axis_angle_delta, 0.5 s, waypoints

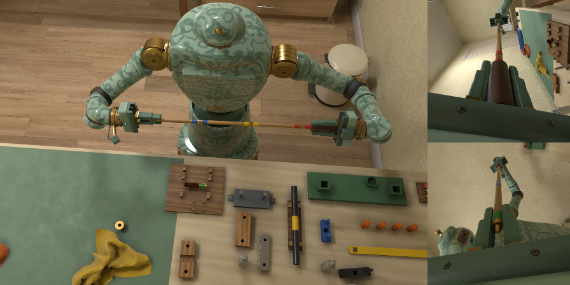R 423 -191 252, -1 100 1, 12 1 -99, 12. L 420 337 258, 2 -100 -1, 49 2 -87, 25. Base. Camera 1042 39 1295, -46 -3 -89, -7 100 0

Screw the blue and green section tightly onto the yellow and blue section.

right position: 0.0 0.0 0.1; rotation: -0.01 1.00 0.01 66.7; gripper: 0.0
left position: 0.0 -0.1 0.1; rotation: 0.01 -1.00 -0.01 66.6; gripper: 0.0
base: 0.0 0.0 0.0
